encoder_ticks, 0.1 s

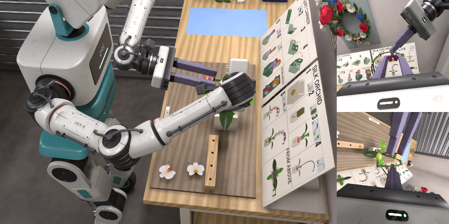R joints 103 33 -78 58 133 -86 33, 569 -87 362, -1 77 -64, 0 64 77, 0. L joints 130 -7 -104 108 54 -94 -63, 501 -86 364, 97 1 -23, 1 -100 -2, 39. Torso joints 381. Base. Camera 549 -896 1149, -15 64 -75, 99 16 -6
3218,2420,1158,2713,3564,1073,2428,0,3531,1964,863,3272,2659,979,1332,39,381,0,0,2048

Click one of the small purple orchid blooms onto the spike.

3218,2421,1158,2713,3564,1073,2428,0,3527,1969,858,3269,2650,987,1332,38,381,0,0,2048
